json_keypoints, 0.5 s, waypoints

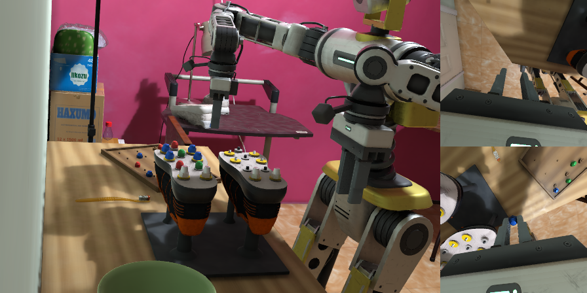R 331 -201 1007, 0 -1 -100, -38 -93 1, 16. L 330 359 1047, 0 0 -100, -14 -99 0, 30. Base. Camera 892 1043 1350, -41 -87 -28, -91 39 12
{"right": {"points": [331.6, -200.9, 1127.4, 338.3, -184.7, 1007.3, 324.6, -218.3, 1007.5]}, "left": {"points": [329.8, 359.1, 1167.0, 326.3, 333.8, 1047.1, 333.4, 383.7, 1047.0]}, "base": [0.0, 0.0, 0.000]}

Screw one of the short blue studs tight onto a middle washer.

{"right": {"points": [346.3, -93.0, 1162.2, 340.8, -79.0, 1042.1, 351.4, -107.5, 1042.2]}, "left": {"points": [329.9, 359.1, 1167.0, 326.5, 333.8, 1047.1, 333.6, 383.7, 1047.0]}, "base": [-0.1, 0.0, 0.000]}
